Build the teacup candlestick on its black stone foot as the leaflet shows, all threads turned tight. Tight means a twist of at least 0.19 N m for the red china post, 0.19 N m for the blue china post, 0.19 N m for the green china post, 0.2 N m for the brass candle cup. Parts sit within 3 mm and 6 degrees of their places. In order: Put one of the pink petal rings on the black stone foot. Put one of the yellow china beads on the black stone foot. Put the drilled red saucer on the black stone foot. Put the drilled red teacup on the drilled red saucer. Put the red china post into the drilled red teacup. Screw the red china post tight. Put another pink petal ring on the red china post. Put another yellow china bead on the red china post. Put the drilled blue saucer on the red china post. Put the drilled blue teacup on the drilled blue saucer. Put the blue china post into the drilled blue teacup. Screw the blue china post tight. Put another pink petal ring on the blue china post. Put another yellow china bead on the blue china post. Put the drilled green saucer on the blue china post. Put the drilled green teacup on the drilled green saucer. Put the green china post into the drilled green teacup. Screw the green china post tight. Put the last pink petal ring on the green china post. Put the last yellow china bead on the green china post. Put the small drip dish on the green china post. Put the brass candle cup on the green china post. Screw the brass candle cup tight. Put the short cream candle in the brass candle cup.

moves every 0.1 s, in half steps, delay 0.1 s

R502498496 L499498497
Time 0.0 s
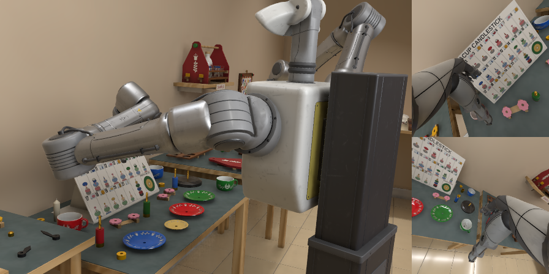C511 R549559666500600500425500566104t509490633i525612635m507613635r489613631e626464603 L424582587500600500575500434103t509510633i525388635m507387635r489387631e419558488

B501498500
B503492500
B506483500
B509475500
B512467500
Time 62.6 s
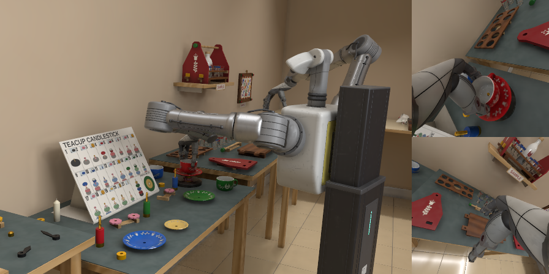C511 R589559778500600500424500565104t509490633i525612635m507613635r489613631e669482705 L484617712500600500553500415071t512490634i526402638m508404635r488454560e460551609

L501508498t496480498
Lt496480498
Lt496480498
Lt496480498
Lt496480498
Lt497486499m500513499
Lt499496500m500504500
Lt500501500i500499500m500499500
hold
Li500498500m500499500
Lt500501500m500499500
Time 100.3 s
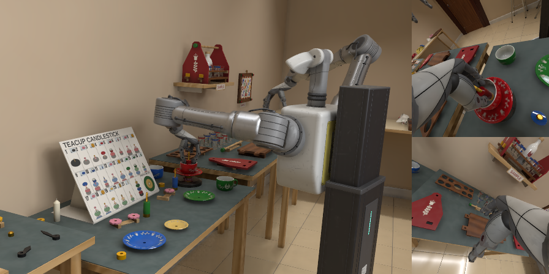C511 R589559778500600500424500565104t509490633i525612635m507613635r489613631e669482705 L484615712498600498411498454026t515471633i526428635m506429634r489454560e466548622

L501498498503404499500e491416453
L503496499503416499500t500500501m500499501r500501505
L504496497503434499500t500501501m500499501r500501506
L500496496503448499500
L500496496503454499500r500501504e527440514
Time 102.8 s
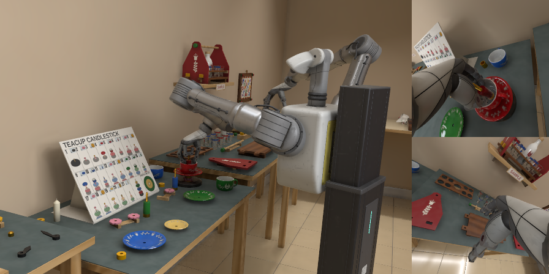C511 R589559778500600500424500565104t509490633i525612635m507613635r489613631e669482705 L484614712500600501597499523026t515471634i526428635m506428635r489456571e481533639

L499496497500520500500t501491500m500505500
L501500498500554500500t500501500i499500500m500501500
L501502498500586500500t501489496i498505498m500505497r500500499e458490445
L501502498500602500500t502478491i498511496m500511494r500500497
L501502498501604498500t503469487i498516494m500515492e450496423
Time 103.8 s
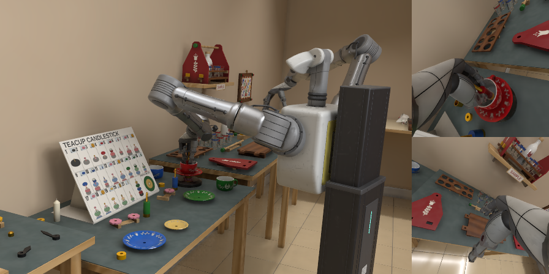C511 R589559778500600500424500565104t509490633i525612635m507613635r489613631e669482705 L484614712499600499537499407016t516465634i526433635m507433635r489456566e464530612

L505504498502570496500t503470487r500499497e513460505
L510506498500564496500t503470487r500499497e546420542
L505504503501552498500t503470488e532454534
L504504502500538500500t503470488r500499498e488534501
L504504497500532500500t503469488i498511496m499513494
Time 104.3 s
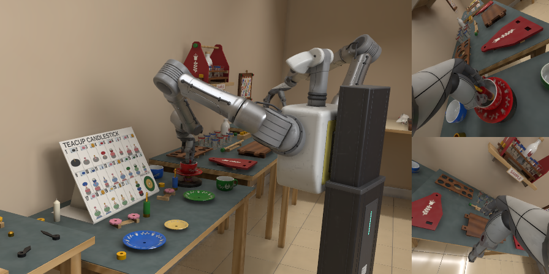C511 R590559778500600500424500565104t509490633i525612635m507613635r489613631e669482705 L484614713500600500478500402016t516467634i526435635m507435635r489455561e469517613

L504504497499532497500t503469487r500498499
L505504498498532499500t503468487
L505504498498532499500t503469488
L505504498498536499500t503469488
L505504498496558498500t503469487
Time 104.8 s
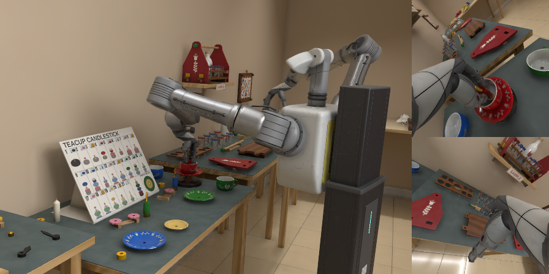C511 R589559778500600500424500565104t509490633i525612635m507613635r489613631e669482705 L483614712499600500450500413016t516466634i526434635m507434635r489453560e463531610

L505504498496584498500t503469487e507592544
L506504496497600496500t503469488
L506504496497606496500t503469487i497512496e546560595
L506504496497606496500t503469487
L508504497498606499500t503469487
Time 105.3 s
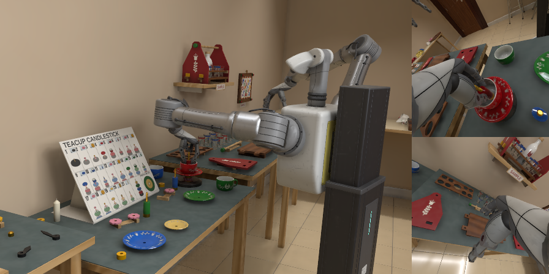C511 R589559778500600500424500565104t509490633i525612635m507613635r489613631e669482705 L483614713499600501403499476016t516466633i526434635m507434635r489453560e466549622

L506504496498606499500t503469487e589518615
L507504495496602500500t503470488
L507504495496568500500t503469488i498513495
L507502495496528500500t503470488
Lt503469487
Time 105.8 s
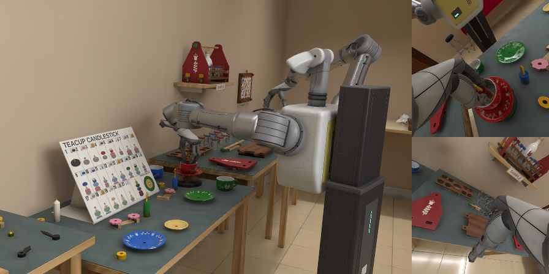C511 R590559778500600500424500565104t509490633i525612635m507613635r489613631e669482705 L483615713500600501414499551016t516466634i526434635m507434635r489453560e485553646

Lt503469487
Lt502475491i498510497m499511496
L507500495t501490498i499504499m500504499
L507498495500496500500t500501500i500499500m500499500
L507498495500488500500
L505498494498474499500i500499500m500499500
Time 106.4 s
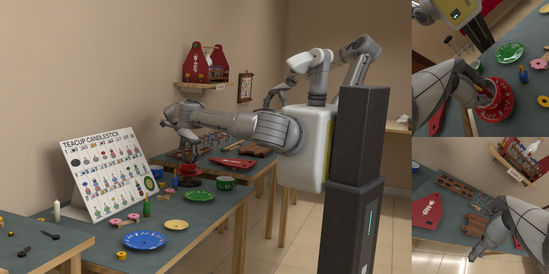C511 R589559778500600500424500565104t509490633i525612635m507613635r489613631e669482705 L484614713499600500414499551018t516468634i526433635m507434635r489453560e485553646

L505498496498444499500t500499500i500499500m500499500e457498460
L502498496501416498500t500500499i500497500m500497500
Re497502505 L500498496501400498500t500501499i500497500m500496500e423488404
L501496494501394498500t500501499
L501496494501394498500e440468397
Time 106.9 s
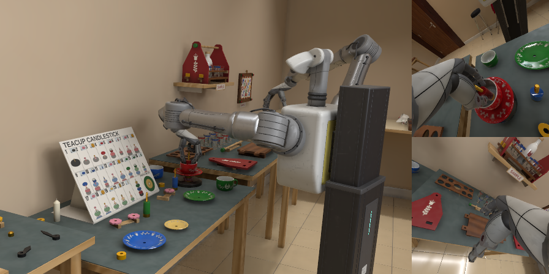C511 R589559778500600500424500565104t509490633i525612635m507613635r489613631e669482705 L484615713498600499400498497024t515471634i526430635m507431635r489453560e472552632

L502496496504394497500
L501496498504400497500i500499500m500499500r500501503e472436427
L502498496503404499500t500500501i500498500r500501505
L502498496503418499500m500499500r500501506
L504496497503434499500r500501506e527404505
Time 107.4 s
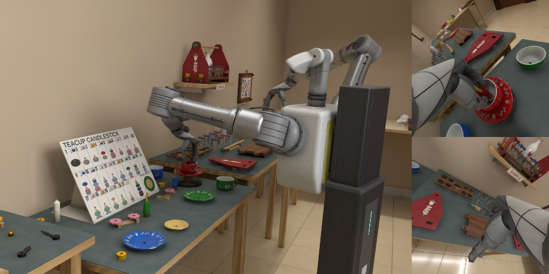C511 R589559778500600500424500565104t509490633i525612635m507613635r489613631e669482705 L484615713499600498442498418027t515472633i526429635m507428635r489454563e462536611

L500496496503444499500m500499500r500501505e528424512
L502498496501450498500r500502504e506476496
L503502495501440498500e474550476
L498502495500416500500r500501502
L496498498502400501500
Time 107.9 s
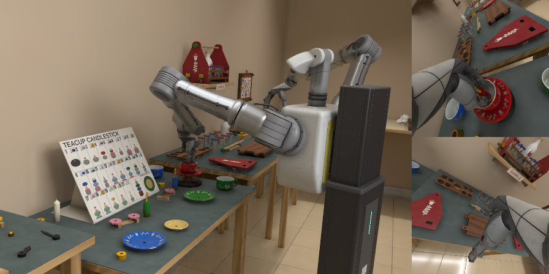C511 R590559778500600500424500565104t509490633i525612635m507613635r489613631e669482705 L485615712501600498493498400028t515472634i526428635m507427635r489456570e464526609

L499494502504394502500
L502496501501396503500e523518561
L501498498501396503500
L501498498499394502500e544506585
L499498497497394501500
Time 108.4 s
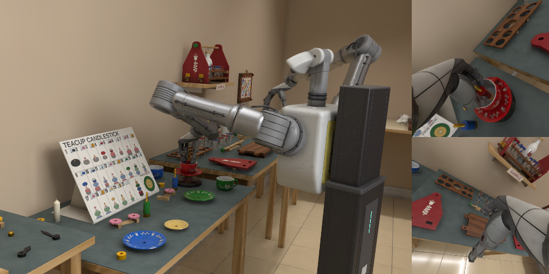C511 R590559778500600500424500565104t509490633i525612635m507613635r489613631e669482705 L484614712501600501576499435028t515472634i526428635m507427635r489457571e466535618

L502498496497396501500e558502588
L503500495496396503500e565498587
L502496496496418503500
L504496497497458501500
L503498495497488501500
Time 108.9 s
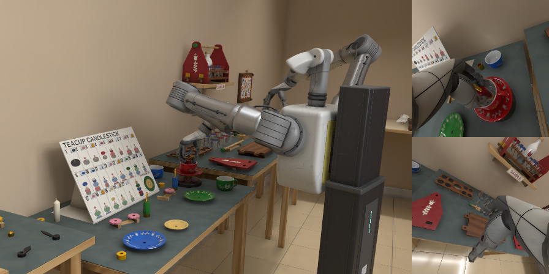C511 R590559778500600500424500565104t509490633i525612635m507613635r489613631e669482705 L484614713500600502598499518028t515472634i526428635m507427635r489457571e478536637

hold
hold
L501498498
Lt500498500m500501500
Lt501495500i499504500m500505500
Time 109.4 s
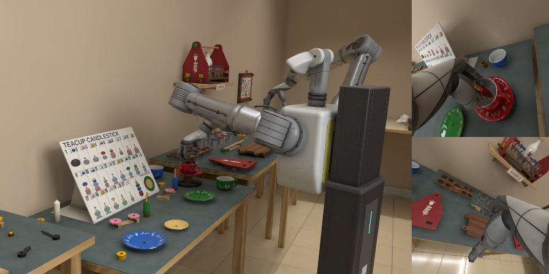C511 R589559778500600500424500565104t509490633i525612635m507613635r489613631e669482705 L484614712500600500597500524028t515472634i526428635m507427635r489457571e479536638

L501496498500502500500t501492500i499507500m500508500
L501496498500508500500t501496500i499509500m500504500
L501498498500522500500t500499500i500498500m500499500
L501500498501554498500t501489497i499504499m500505498r500500499e474490467
L501502498501586498500t502477492i498510496m499511495r500500497
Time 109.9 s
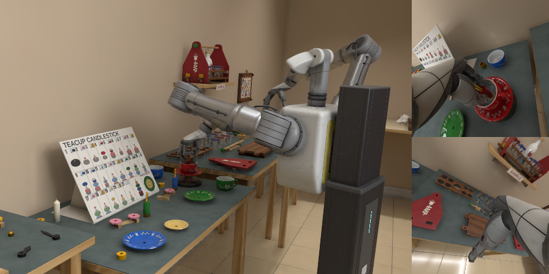C511 R589559778500600500424500565104t509490633i525612635m507613635r489613631e669482705 L484614712500600500599500516019t516467635i526431636m507431635r489457571e479536637

L499502497502602501500t503469487i498516494m499516493e450490427
L499502497503604499500t503471487r500500497
L501502498501604498500t503470487m500515494r500500497e453500420
L500504500501604498500t503470488r500500497
L502504501501606498500t503470488i497514496r500500497
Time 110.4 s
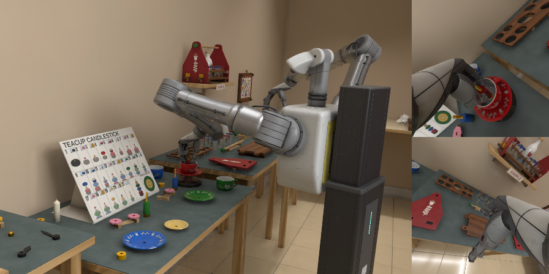C511 R589559778500600500424500565104t509490633i525612635m507613635r489613631e669482705 L484615712500600499576500435015t516464633i526432635m506433635r489456567e467533619

L503504499501602498500t503470487r500500497e482490452
L503504499501588498500t503470487r500499497
L504506500499574497500t503470487i498514495r500499497
L505506498500566496500t503470487e534432531
L504504500501556498500t503470487r500499498e536440539
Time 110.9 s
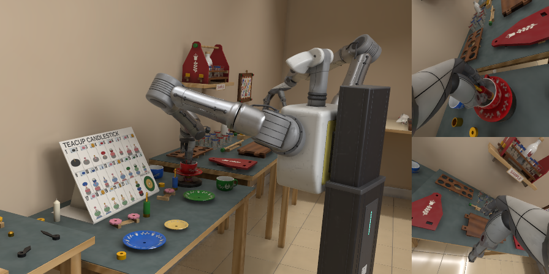C511 R589559778500600500424500565104t509490633i525612635m507613635r489613631e669482706 L484615712499600499501499400015t516465634i525433635m506433635r489456563e463527609

L504504502500548500500t502470487e508502520
L504504500498546499500t502469488r500499499e476566494
L504504500499546497500t502469487i498512496m500513494r499499499e466598487
L504504500499550497500t502469487e471616492
L505504498498570499500t502468487
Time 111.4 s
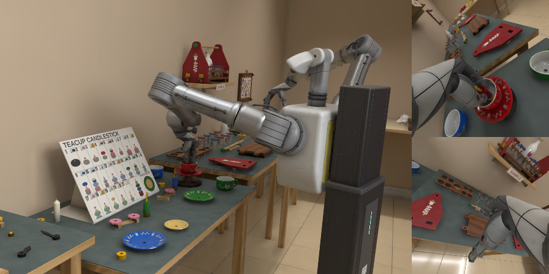C511 R589559778500600500424500565104t509490633i525612635m507613635r489613631e669482706 L484615712499600500455500411016t516466634i525434635m506434634r489454560e463530610

L505504498497586496500t502468487
L507504499498574495500t502469487
L507504499499552497500t502469487
L508504497498538499500t502469487
L508504497498534499500t502469487
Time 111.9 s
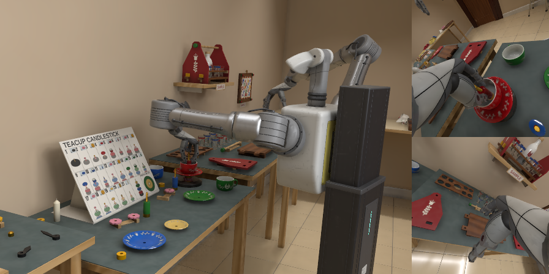C511 R589559778500600500424500565104t509490633i525612635m507613635r489613631e669482705 L483615712499600500413500451016t516466634i525433635m507434635r488454560e463550617

L508504497496536498500t502469487
L508504497496542498500t502469487e529512553
L506504496498566499500t502469487
L506504496498584499500t502468487e568510595
L508504497496572498500t502469487
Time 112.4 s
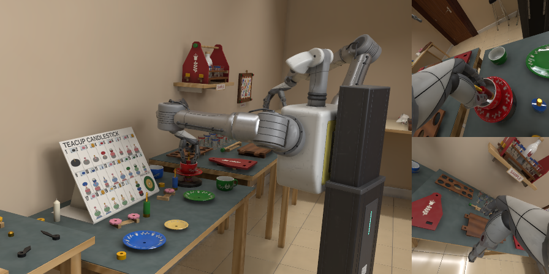C511 R589559778500600500424500565104t509490633i525612635m507613635r489613631e669482705 L483615712499600501400499490016t516466634i525434635m507434634r488454560e470553629

L508504497496550498500t502469487
L507504495498538499500t502469487
L500498496500496500500t502469487
Lt501469487
Lt501469487
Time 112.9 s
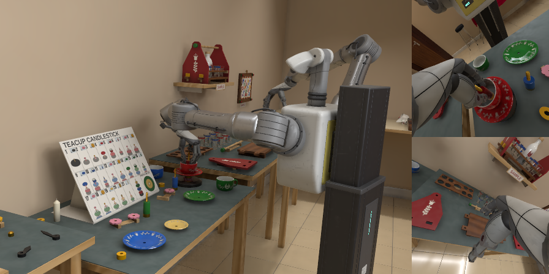C511 R589559778500600500424500565104t509490633i525612635m507613635r489613631e669482705 L483615713499600501404499528016t516465634i525433635m507433635r488454560e479554640

Lt501469488
Lt501469488
Lt501475490i499511496m500512495
L502496496500498500500t500490497i500504499m500505498
L502494496500496500500t500500499i500499500m499500500
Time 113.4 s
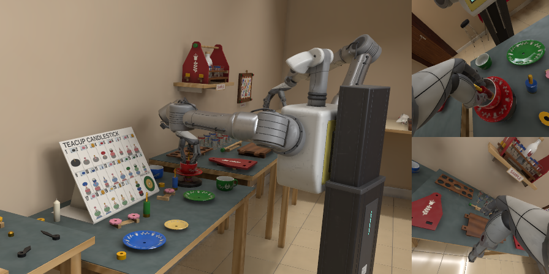C511 R589559778500600500424500565104t509490633i525612635m507613635r489613631e669482705 L483615713500600500403500524016t516465634i526433635m507433635r488454560e478554639

L503494495500488500500t500501500m500499500
L502494496500474500500i499499500m500499500
L502496496500444500500t500499500i499499500e460492450
L500498496502416501500t500501500i500497500m500498500
L498498495503400499500t500502499i500496500m500497500e437476403
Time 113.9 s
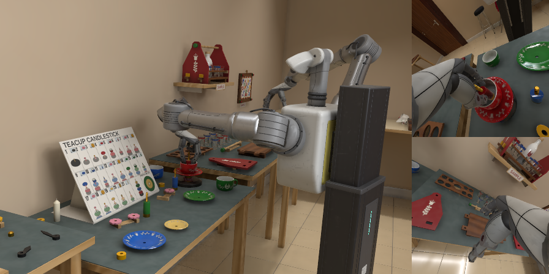C511 R589559778500600500424500565104t509490633i525612635m507613635r489613631e669482705 L483614713499600499400499494021t515468634i525431635m507431635r488454560e473553633

L500496496503396499500t500503499i500497500
L501496498503396499500i500499500m500498500r500501502
L501498498503398499500t500502501r500501506e481428441
L501498498503412499500m500499500
L501498498503430499500m500499500r501501506e517404493
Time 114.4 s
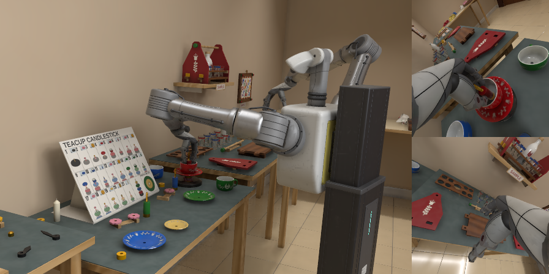C511 R589559778500600500424500565104t509490633i525612635m507613635r489613631e669482705 L483614713499600498445498417027t515472634i525427635m507428635r488455564e461541611

L500498496503440499500r501501505e519426503
L503498495502438501500r501501505e497490487
L503502495502428501500r500501503e476562477
L499500497503418499500
L496498498502410501500
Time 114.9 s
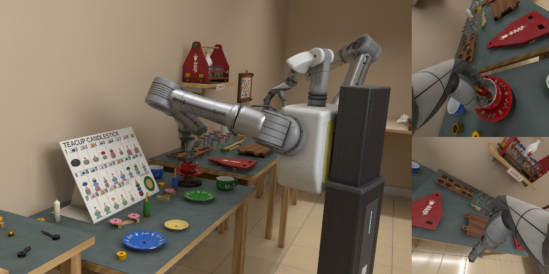C511 R589559778500600500424500565104t509490633i525612635m507613635r489613631e669482705 L484614712500600498503498400028t515472634i525428635m507427635r489456571e462532607

L500498500501402503500
L502498501501396503500
L500498500501394503500e531514575
L499498497499394502500
L499498497499396502500e549504588
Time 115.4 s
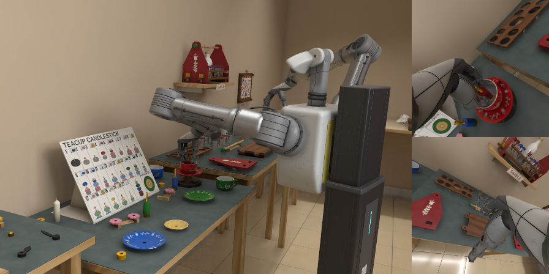C511 R589559778500600500424500565104t509490633i525612635m507613635r489613631e669482705 L483614713501600500581499441028t515472634i525428635m507427635r489457571e464541617

L501498498499396502500e557496590
L502498496496396503500
L502498496496394503500e565502583
L503500495496398500500e573476578
L502498496497430501500e560466558
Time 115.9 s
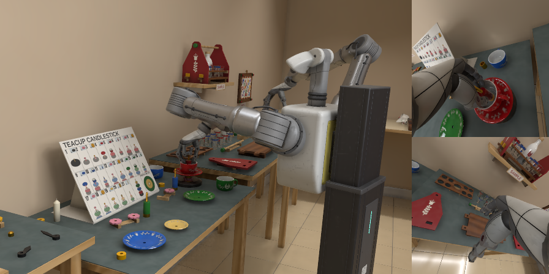C511 R589559778500600500424500565104t509490633i525612635m507613635r489613631e669482705 L483614713501600501595499531028t515472634i525428635m507427635r489457571e477541637

L502494496497470501500
hold
hold
L501500498500500500500
hold
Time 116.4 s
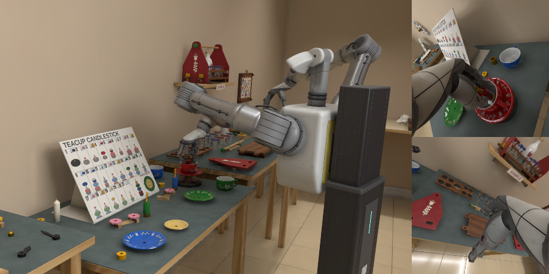C511 R589559778500600500424500565104t509490633i525612635m507613635r489613631e669482705 L483614712501600500586499551028t515472634i525428635m507427635r489457571e484536643

L502498496t501497500i500502500m500503500
L502498496t501493500i500506500m500506500
L502498496500504500500t502491500i500509500m500509500
L501500498500510500500t500501500i500505500m500505500
L499500497500530500500t500499500i500501500m500501500
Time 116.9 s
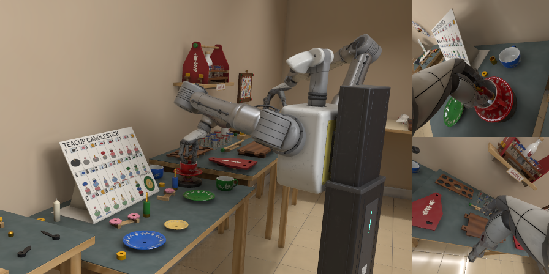C511 R589559778500600500424500565104t509490633i525612635m507613635r489613631e669482705 L484614712501600500587500550019t515468635i526433636m507433636r489457571e484536644

L499502497500568500500t501488496i499504498m500504497r500500499
L501502498500600500500t503475492i498510497m500509496r500500497e453480442
L501502498501612498500t504467487i498514495m499513494
L499502497501614498500t504467487i498515495m499514494r500500497e443488419
L499504497503614499500t503468487i498515494r500500497
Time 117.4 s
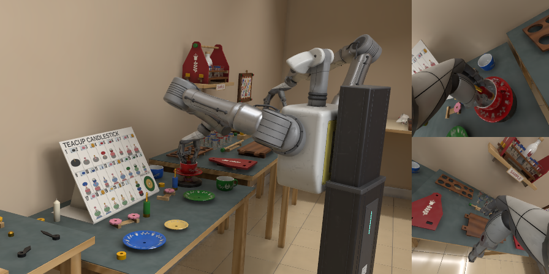C511 R589559778500600500424500565104t509490633i525612635m507613635r489613631e669482705 L484615712500600499598499478016t516466634i526434635m506434635r489457568e475533632

L499504497503614499500t503468487r500500497e448502413
L499504497501614498500t503468487r500500497
L501504498501614498500t503468487r500499497e470498435
L501506498501612498500t503468487r500499497
L501506498499602497500t503468487r500499497e511452492
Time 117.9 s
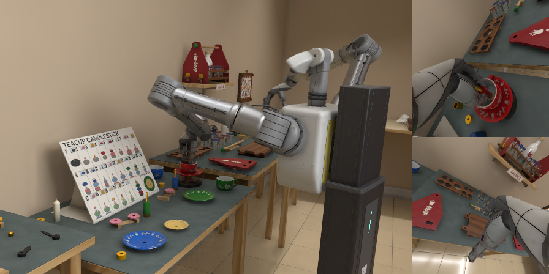C511 R589559778500600500424500565104t509490633i525612635m507613635r489613631e669482706 L484615712499600499531499405015t516466634i526434635m506434635r489456564e464531612

L503506499501578498500t503469487r500499498e533430524
L501504498501554498500t503469487e541434539
L498504499501542498500t503468487r500498499e522474527
L500504500500542500500t503469487
L500504500500546500500t503468487
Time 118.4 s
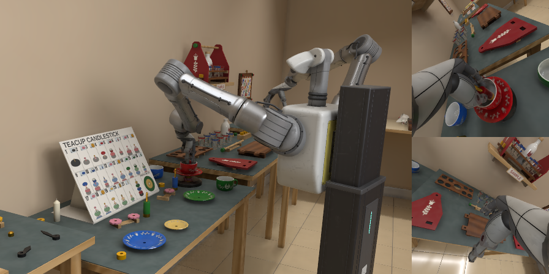C511 R590559778500600500424500565104t509490633i525612635m507613635r489613631e669482706 L484615712499600500471499404015t516466634i526435635m506435634r489454561e469517614

L500504500498562499500t503468487
L501504498498578499500t503468487m500512494e478618513
L501504498499590497500t503468487
L503504499499602497500t503468487e524586568
L503504499499610497500t503468487
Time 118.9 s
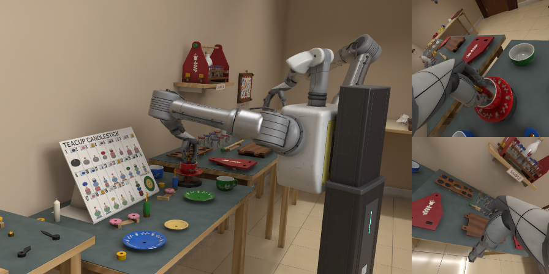C511 R590559778500600500424500565104t509490633i525612635m507613635r489613631e669482706 L483615712498600500418499442015t516466634i526434635m506434634r489453560e463542614

L503504499498614499500t503469487
L504504497498616499500t503469487e588532622
L504504497498616499500t502469487
L504504497498594499500t502469487
L505502496497550501500t502469487
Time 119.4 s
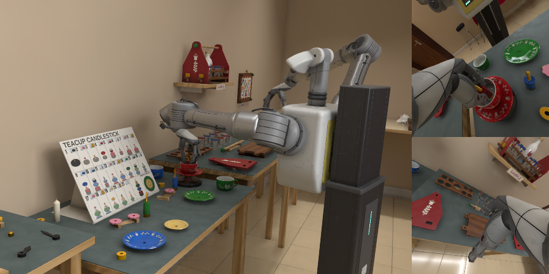C511 R589559778500600500424500565104t509490633i525612635m507613635r489613631e669482705 L483615713500600502408499539015t516466634i527434635m506434634r489453560e479552640

Lt502469487
Lt502469487
Lt502469487
Lt501482494i498509497m500507497
L505500496t500498500i500501500m500501500
L505498496498494499500t500501500i500499500m500499500
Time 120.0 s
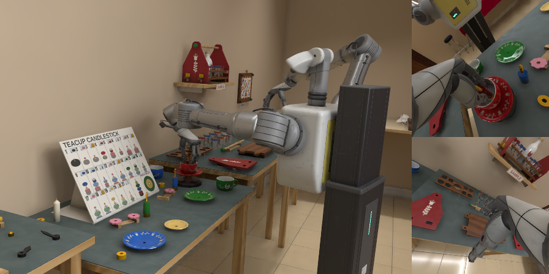C511 R589559778500600500424500565104t509490633i525612635m507613635r489613631e669481705 L483615713499600501414499551015t516466634i526434635m506434634r489453560e485553646

L504498497496482498500
L502498496496460498500t500500499i500499500m500499500e478498482
L502498496500428500500i500499500m500499500
L500498496500404500500t500502499i500495500m500496500e422488411
L498496495501394498500t500503500
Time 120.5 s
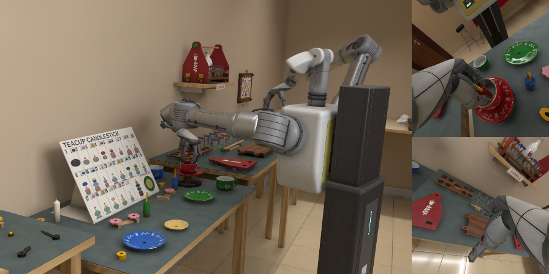C511 R590559778500600500424500565104t509490633i525612635m507613635r489613631e669482705 L484615713499600499403499524020t515469634i527432635m506433634r489453560e479552640

L500496496503394499500i500497500m500498500e432472396
L502498496503394499500m500499500r500501503e446458403
L502496496504396497500i499500500m501499500r500501506e464438421
L501496498504404497500m501498500r500501506
L501496498503412499500i499499500m501498501r500501506e508398475
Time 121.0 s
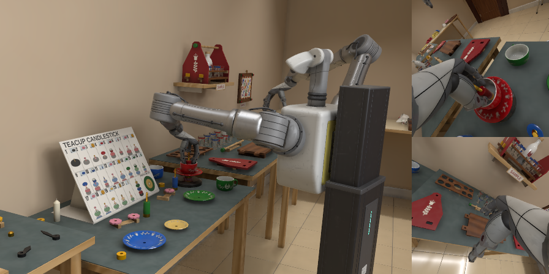C511 R589559778500600500424500565104t509490633i525612635m507613635r489613631e669482705 L484615713500600498424498435027t515472634i526428635m506429634r489454563e463542615

L502498496503434499500r500502505
L502496496503458499500
L502500496503470499500r500501502e538430526
L496498498504470502500e547428535
L499496497502472501500r500500501
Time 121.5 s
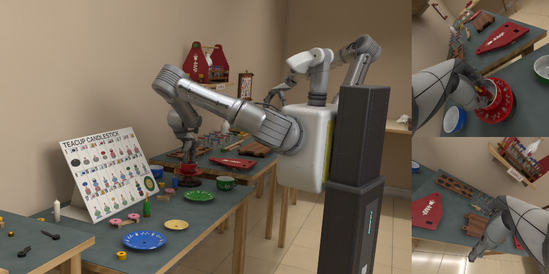C511 R589559778500600500424500565104t509490633i525612635m507613635r489613631e669482705 L484615713501600500469500405029t515472634i525427635m507427635r489456570e469519614

L505498494498472499500
L504502493498470499500
L498502495500448500500
L498498499502420501500
L499496502504400502500e485558508
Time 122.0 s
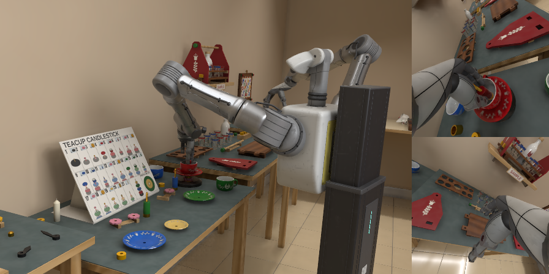C511 R589559778500600500424500565104t509490633i525612635m507613635r489613631e669482705 L484615712501600498500498400029t515472634i525427635m507427635r489456571e466521611

L502496501504394502500
L503498499502394501500e529510566
L501498498500394500500
L501498498499394502500e553500590
L502500496497394501500
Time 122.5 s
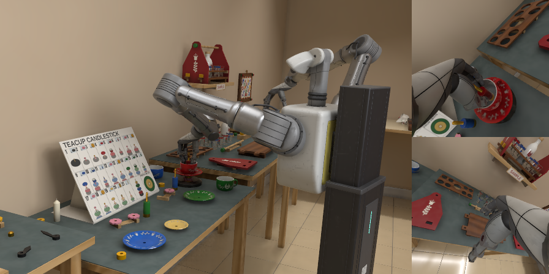C511 R590559778500600500424500565104t509490633i525612635m507613635r489613631e669482705 L483615713501600502581500441029t515472634i525427635m507427635r489456571e469529621

L504498497497394501500e561512587
L502500496497394501500e565510583
L502498496497394501500e566512577
L505498496497396501500
L506498496497426501500
